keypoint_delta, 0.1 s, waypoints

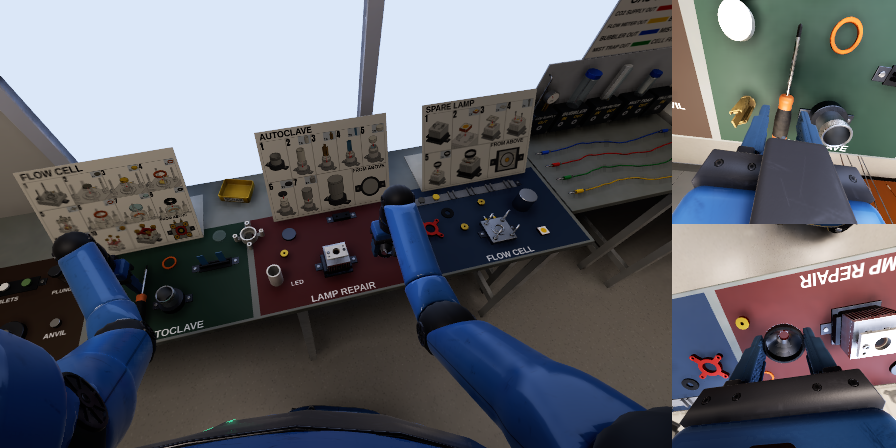R 143 815 479, -1 100 0, -97 -1 -24, 53. L -572 834 360, 0 100 0, 98 0 19, 41. Base. Camera 910, 0 82 57, 100 0 0

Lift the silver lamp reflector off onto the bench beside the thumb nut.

R500552501492499496510500502 L500501500501499500501500501 B500500500
